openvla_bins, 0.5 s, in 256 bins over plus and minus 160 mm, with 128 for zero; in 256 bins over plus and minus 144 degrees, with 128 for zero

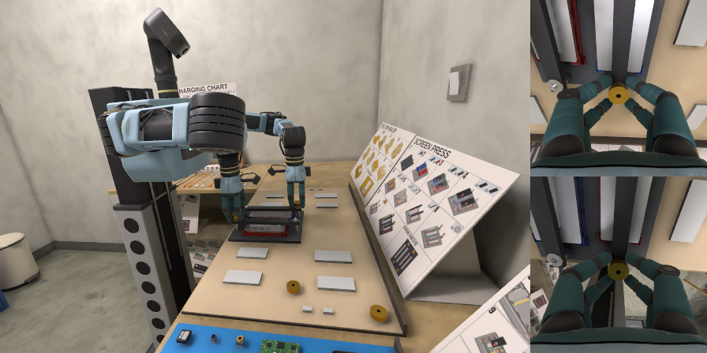R -94 121 777, 9 95 29, -10 30 -95, 16, tips 18 -16 131, 19 16 131, -19 16 131, -19 -17 131. L 109 87 827, 9 95 29, 14 -30 94, 16, tips 18 16 131, 19 -16 131, -19 -17 131, -19 17 131. Base. Camera 410, -9 -95 -29

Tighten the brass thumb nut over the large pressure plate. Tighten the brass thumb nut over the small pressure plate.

128 128 127 128 131 129 1 128 134 128 128 121 128 128 120 128 128 134 128 129 128 128 128 131 129 1 128 122 128 128 135 128 128 135 128 128 126 128 128 128 128
